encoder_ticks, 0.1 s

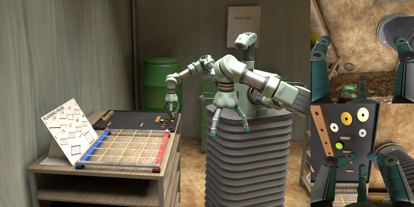R joints 53 108 -79 104 -106 76 29, 224 -621 81, 0 1 -100, -58 81 1, 28, tips 0 -22 147, 19 11 147, -19 11 147. L joints 119 72 -91 107 -132 147 -111, 383 416 328, 0 0 -100, 0 -100 0, 142, tips 0 82 147, 71 -41 147, -71 -41 147. Torso joints 358. Base. Camera 981 1462 743, -28 -92 -26, -95 30 -2
2656,3278,1147,3231,846,2907,2377,28,0,-22,147,19,11,147,-19,11,147,3399,2864,1017,3269,545,3724,791,142,0,82,147,71,-41,147,-71,-41,147,358,0,0,2048

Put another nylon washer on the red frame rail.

2650,3280,1092,3139,910,2844,2201,28,0,-22,147,19,11,147,-19,11,146,3399,2864,1017,3269,545,3724,790,142,0,82,147,71,-41,147,-71,-41,147,358,0,0,2048
